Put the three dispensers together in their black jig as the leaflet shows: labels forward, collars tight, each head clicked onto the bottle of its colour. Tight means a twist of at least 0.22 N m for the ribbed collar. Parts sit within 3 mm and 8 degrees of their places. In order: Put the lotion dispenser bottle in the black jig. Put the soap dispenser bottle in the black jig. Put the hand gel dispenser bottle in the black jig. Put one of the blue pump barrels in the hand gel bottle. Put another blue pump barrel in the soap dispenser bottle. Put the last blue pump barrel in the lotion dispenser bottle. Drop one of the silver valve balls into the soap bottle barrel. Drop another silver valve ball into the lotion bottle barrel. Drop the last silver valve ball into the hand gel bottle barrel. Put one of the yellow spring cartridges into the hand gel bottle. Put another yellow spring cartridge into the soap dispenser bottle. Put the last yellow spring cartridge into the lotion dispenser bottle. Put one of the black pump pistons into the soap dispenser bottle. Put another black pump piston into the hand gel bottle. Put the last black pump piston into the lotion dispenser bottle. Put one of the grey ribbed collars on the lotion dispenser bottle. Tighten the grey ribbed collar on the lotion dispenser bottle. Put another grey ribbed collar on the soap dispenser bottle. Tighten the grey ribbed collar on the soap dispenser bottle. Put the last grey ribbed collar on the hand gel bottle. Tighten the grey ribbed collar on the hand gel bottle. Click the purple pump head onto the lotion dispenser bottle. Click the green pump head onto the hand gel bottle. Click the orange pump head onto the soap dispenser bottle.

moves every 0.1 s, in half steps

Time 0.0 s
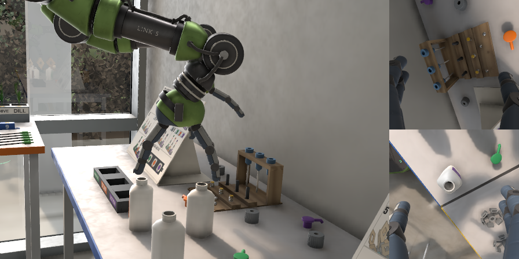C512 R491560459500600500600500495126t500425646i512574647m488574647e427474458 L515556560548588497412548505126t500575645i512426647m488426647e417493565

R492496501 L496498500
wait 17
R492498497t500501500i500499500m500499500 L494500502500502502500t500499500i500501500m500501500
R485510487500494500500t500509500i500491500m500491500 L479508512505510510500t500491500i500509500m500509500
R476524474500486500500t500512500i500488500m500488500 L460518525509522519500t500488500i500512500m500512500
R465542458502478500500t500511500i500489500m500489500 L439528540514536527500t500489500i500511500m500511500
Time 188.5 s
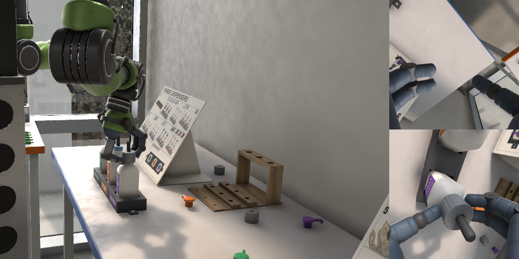C512 R457581546523594526562465571028t500477628i512521630m488523630e447509459 L397553657500600500410500544045t500532630i512469631m488469631e373518576

R500502500501640501500
R500502500501640501500
R500502500503640500500
R500502500503642500500
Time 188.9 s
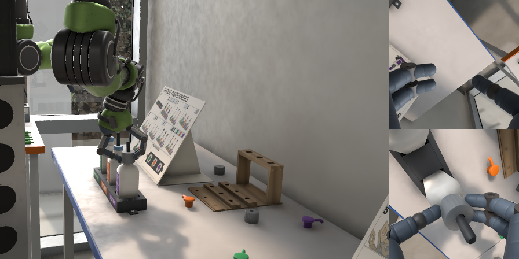C512 R457582545534594497594465494028t500477627i512521630m488523630e447510461 L397553657500600500410500544045t500532630i512469631m488469631e373518576

R500502500503642500500
R500502500503642500500
R501502501501640499500
R501502501503640497500t500509497
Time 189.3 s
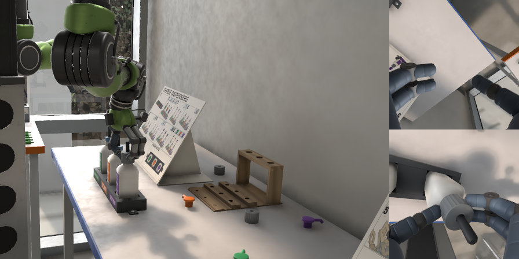C512 R457582545523594475566466433028t500477627i512521630m488523630e447510462 L397553657500600500410500544045t500532630i512469631m488469631e373518576

R501500501503612497500t500505498i500495498m500495498
R500498500503568497500t500499500i500499500m500500501
R500498500501500499500t500499500i500502500m500502500
R499498499501436499500t500498500i500503500m500503500
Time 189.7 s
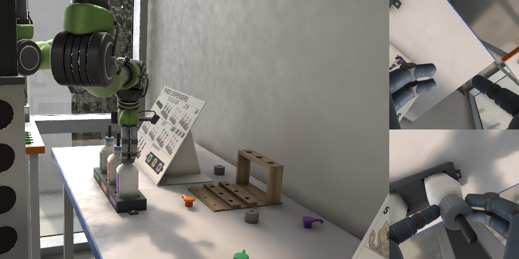C512 R457582545507594467519466408032t500475628i512522630m488524631e446511462 L397553657500600500410500544045t500532630i512469631m488469631e373518576

R499498499501390499500t500497500i500504500m500504500
R499498499500368500500t500494501i500508500m500507500
R499498499500362500500t500493502
R499498499500360500500t500496501m500503500
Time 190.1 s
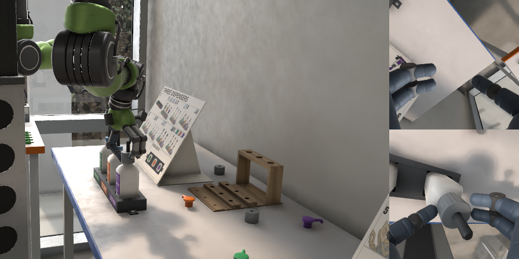C512 R457581544528594479573465442044t500469629i512529630m488530631e447510461 L397553657500600500410500544045t500532630i512469631m488469631e373518576

R497498500501360501500i500502500
R499498501500360503500
R499500501499360501500
R499500499499360501500
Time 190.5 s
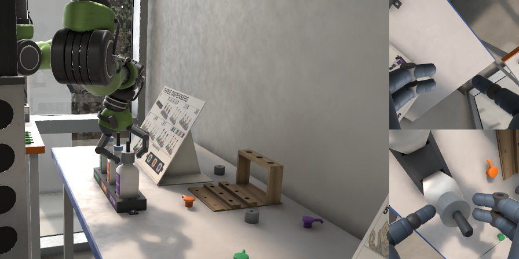C512 R458581545534594506593466515046t500468629i512531630m488531631e447509460 L397553657500600500410500544045t500532630i512469631m488469631e373518576

R499500499500360500500
R499500499500360500500
R499500499500360500500
R497500497497360500500
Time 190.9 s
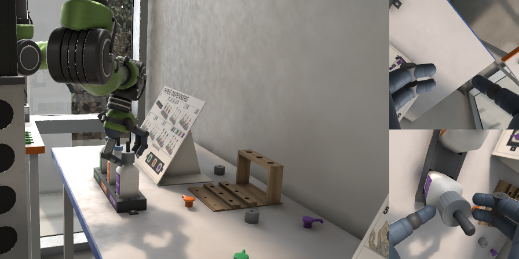C512 R457581546519594530552465578046t500468629i512531630m488531631e445509459 L397553657500600500410500544045t500532630i512469631m488469631e373518576

R497500497497360500500
R499500499499360499500
R499500499500360500500
R499500499499360499500
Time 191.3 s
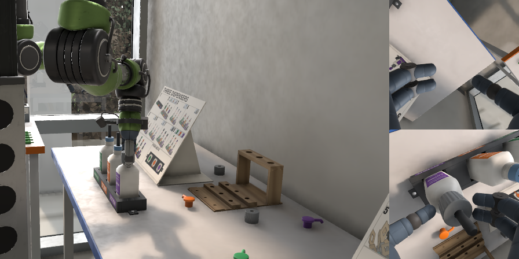C512 R457581546495594534488465593046t500468629i512531630m488531631e444509459 L397553657500600500410500544045t500532630i512469631m488469631e373518576

R500498497499360499500
R500498497499360499500
R500498497499360499500
R500500497501360499500
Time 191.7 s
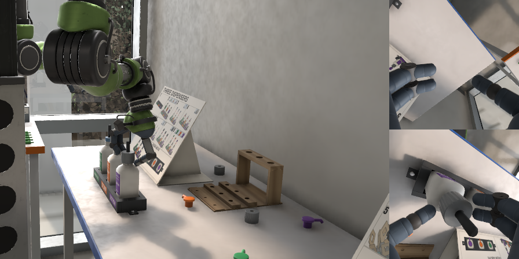C512 R456581546471594519423465554046t500468629i512531630m488531631e444510461 L397553657500600500410500544045t500532630i512469631m488469631e373518576

R499500499501360499500
R500500497501360499500
R499498499501360499500
R501500499501360499500
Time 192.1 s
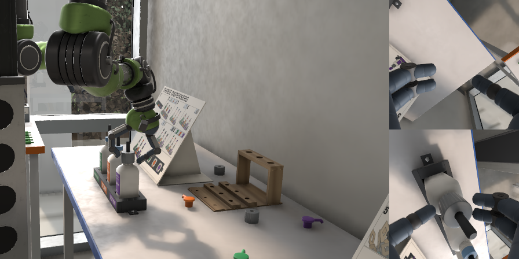C512 R456581545467594489411465471046t500468629i512531630m488531631e444510462 L397553657500600500410500544045t500532630i512469631m488469631e373518576

R500500500501360499500
R500500500501360499500i500499500m500499499
R500500500501388499500t500505500i500495500m500495499
R501502499501434499500m500495500
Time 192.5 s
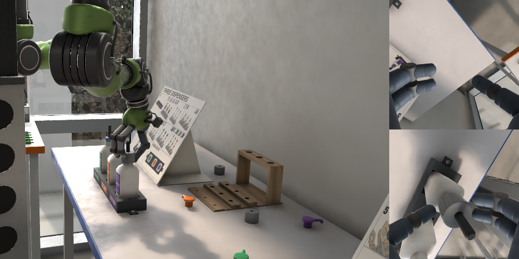C512 R456581545486594469458466416044t500468629i512530630m488530630e446511463 L397553657500600500410500544045t500532630i512469631m488469631e373518576

Rt500505500i500495500m500495500
Rt500505500i500495500m500495500
Rt500505500i500495500m500495500
Rt500500501i500495500m500500501
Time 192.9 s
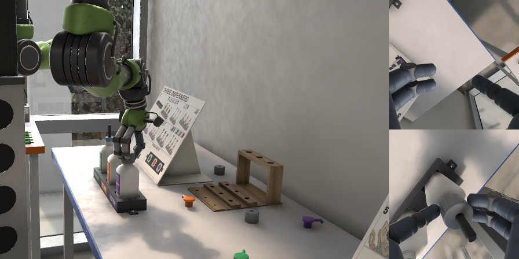C512 R457582545490594468468466411032t500474630i512523631m488525631e446511462 L397553657500600500410500544045t500532630i512469631m488469631e373518576

Rt500499500i500495500m500501500
Rt500504498i500498499m500497499
R499500499499510501500t500509496i500496498m500494498
R499502499499550501500t500508497i500498498m500495498
R499502499500592500500t500507497i500496498m500495498
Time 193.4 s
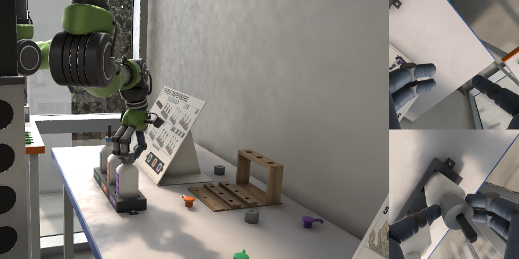C512 R456582545484594469455466418030t500476629i512522630m488524631e446511463 L397553657500600500410500544045t500532630i512469631m488469631e373518576

R500502497500624500500t500508497i500495498m500493498
R500502497500636500500t500509496i500494497m500492497
R500502497500640500500t500510496i500493497m500491496
R500500497499640499500t500511495i500492497m500490496
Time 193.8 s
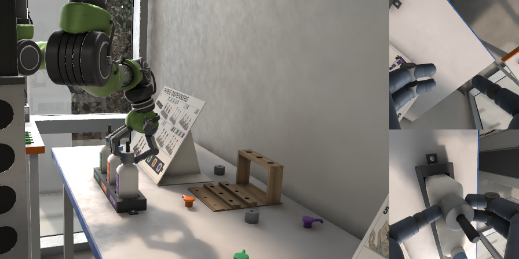C512 R456582545468594487413465464029t500477628i512522630m488524631e444510462 L397553657500600500410500544045t500532630i512469631m488469631e373518576

R501500499499640499500
R500500500499640499500
R500500500499640499500t500507497i500495498m500493497
R500500500500640500500m500492497
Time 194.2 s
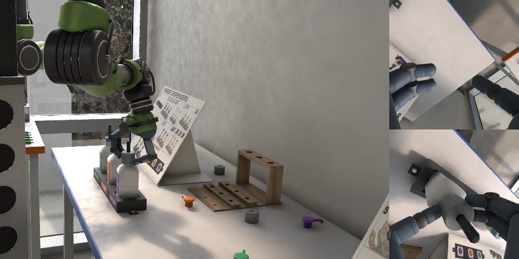C512 R456582545468594514415466540029t500477628i512522630m488524630e444510461 L397553657500600500410500544045t500532630i512469631m488469631e373518576

R500500500500640500500
R500500500500640500500t500508497i500494498
R500500500500640500500t500510496i500493497m500491496
R501500499499640501500i500492497m500490496
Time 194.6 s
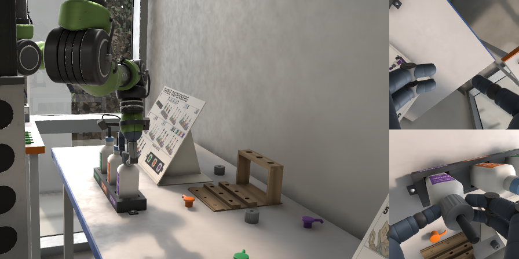C512 R456582546493594534481465592029t500477628i512522630m488524630e445509459 L397553657500600500410500544045t500532630i512469631m488469631e373518576

R499500499499640501500
R499502499499640501500
R499502499500640500500
R499502499501640501500
